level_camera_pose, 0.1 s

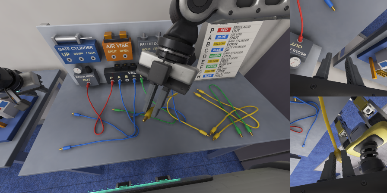R 15 227 138, -29 86 -42, 82 0 -57, 13. L -427 334 285, -22 87 44, -89 0 -45, 30. Base. Head -7 52. Camera 513, 0 79 62, 100 0 0
R504557284471586458582500443013 L393584321478587544411500455030 B500500500 E500500

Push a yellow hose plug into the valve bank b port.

R493549284465586463572500431000 E500499
